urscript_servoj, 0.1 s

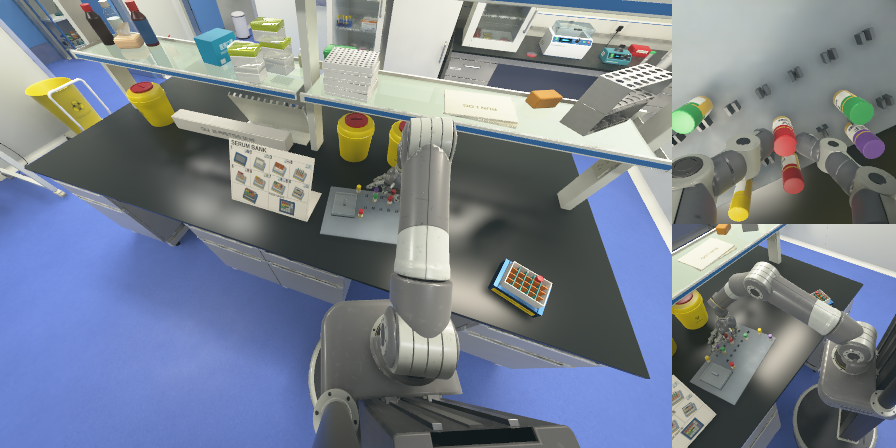R joints 8 58 -9 77 2 51 -85, 709 -141 65, 4 4 -100, 67 74 6, 16, tips 0 -20 175, 30 118 163, 0 19 177, -30 117 163. Torso joints 827. Base. Camera 11 154 891, 55 -2 -83, -4 -100 0
servoj([0.1349, 1.0192, -0.1589, 1.3442, 0.0327, 0.8978, -1.4766])
rq_move(228)
set_thumb([0.000, -0.020, 0.175])
set_index([0.030, 0.118, 0.163])
set_middle([0.000, 0.019, 0.177])
set_ring([-0.030, 0.117, 0.163])
set_torso([0.827])
set_base([0.000, 0.000, 0.0000])

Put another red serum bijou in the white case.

servoj([0.1312, 0.9750, -0.1643, 1.3554, 0.0134, 0.9369, -1.4817])
rq_move(253)
set_thumb([0.000, -0.011, 0.172])
set_index([0.030, 0.110, 0.169])
set_middle([0.000, 0.005, 0.173])
set_ring([-0.030, 0.109, 0.169])
set_base([0.000, 0.000, -0.0004])
